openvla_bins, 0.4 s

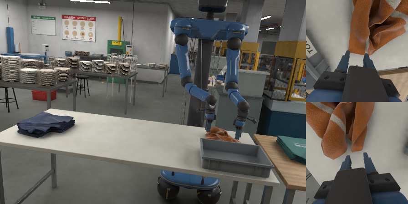R 409 204 1797, -9 98 18, -7 18 -98, 40. L 606 246 1713, -8 96 25, 52 -17 84, 44. Base. Camera 687, 8 -96 -25

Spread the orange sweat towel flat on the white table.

128 150 134 128 128 128 108 126 147 134 128 128 128 119 128 128 128
